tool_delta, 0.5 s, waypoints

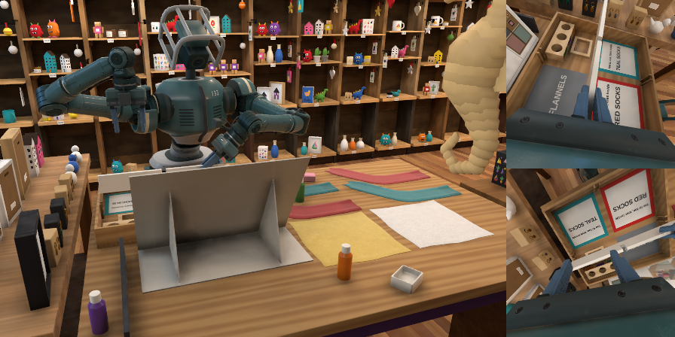R -380 290 1213, 0 100 0, 99 0 13, 68. L -163 422 1214, -72 65 -23, -31 0 95, 9. Base. Camera 560, 0 33 94, 100 1 0

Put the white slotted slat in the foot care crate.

R500500499500500498500 L485509519500500500496 B500500500
